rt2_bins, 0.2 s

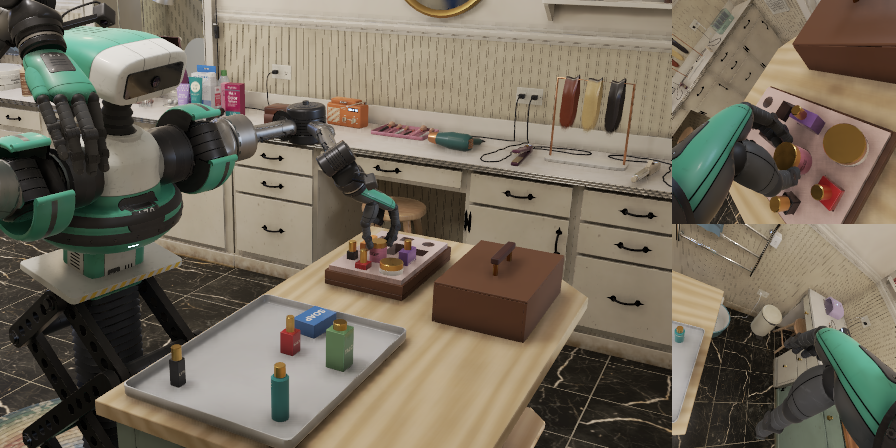R 464 -354 429, 0 0 -100, 98 -21 0, 96, tips 15 -12 123, 21 106 124, 4 106 125, -13 107 122, -28 104 102. L 421 395 87, 0 1 -100, -34 -94 -1, 31, tips 15 -23 124, 23 -68 125, 6 -70 125, -10 -43 56, -22 -42 51. Base. Camera 1370 -953 691, -59 74 -32, 78 63 1

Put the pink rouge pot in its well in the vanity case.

0 128 128 128 128 128 128 0 128 128 128 128 128 128 128 128 128 128 128 128 128 128 128 128 128 119 128 128 128 213 128 128 128 128 128 128 128 128 128 128 128 128 128 128 128 128 128 128
